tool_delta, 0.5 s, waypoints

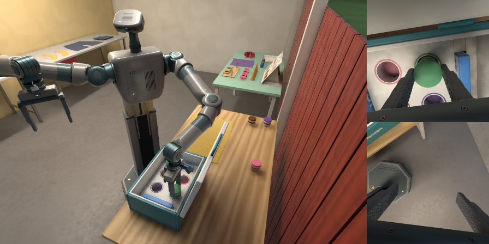R -581 518 729, 0 100 0, -89 0 -45, 128. L -51 875 644, 1 100 0, -41 0 -91, 58. Base. Camera 974, -1 58 82, 100 1 0

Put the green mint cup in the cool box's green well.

R500500500500500500500 L499500523500500500490 B500500500
